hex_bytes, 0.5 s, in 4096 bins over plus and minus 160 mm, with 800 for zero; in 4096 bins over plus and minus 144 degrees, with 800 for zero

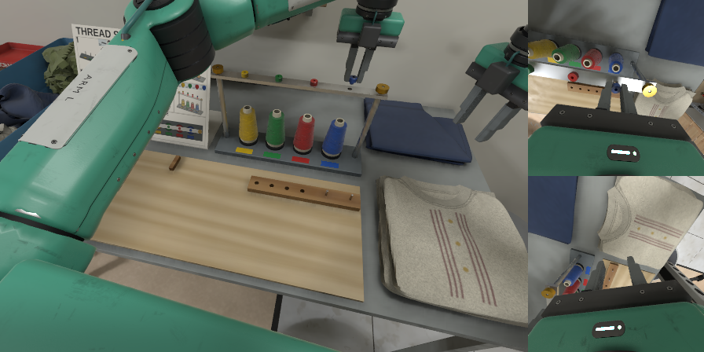R 379 282 357, 0 100 0, 29 0 -96, 42. L 203 280 528, 0 100 -1, 98 0 -21, 16. Base. Head 15 50. Camera 537, 1 77 64, 100 -1 0

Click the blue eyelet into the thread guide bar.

8008008008008008009E280480587C800800800FFF800800800800800
